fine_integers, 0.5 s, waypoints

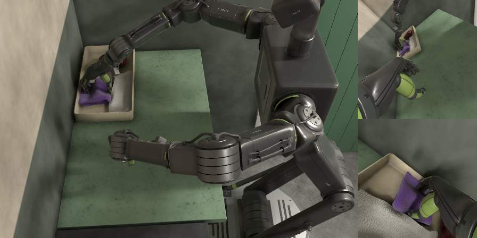R 684 -221 892, 3 -1 -100, 100 7 3, 67, tips 15 7 124, 20 90 125, 4 89 125, -12 86 122, -28 89 109. L 512 159 976, 2 -7 -100, -22 97 -8, 50, tips 15 -14 124, 21 -79 125, 4 -79 125, -13 -80 122, -28 -82 109. Base. Camera 344 906 1959, 1 -68 -74, -100 -2 0
68377,-22079,89210,21221,22775,181,6732,1516,713,12443,2048,8955,12520,401,8934,12497,-1234,8639,12154,-2760,8933,10919,51162,15922,97579,-3545,31114,-1171,5005,1509,-1417,12414,2103,-7915,12538,410,-7929,12488,-1284,-8013,12165,-2802,-8154,10936,0,0,0

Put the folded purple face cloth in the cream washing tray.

68881,-22066,89126,21269,22821,62,5129,1518,1966,12394,2114,8232,12571,402,8553,12519,-1234,8349,12157,-2736,8472,10950,51155,15934,97580,-3547,31120,-1175,5045,1520,-1376,12412,2103,-7970,12509,409,-7933,12484,-1288,-8017,12163,-2796,-8171,10934,16,-21,-4
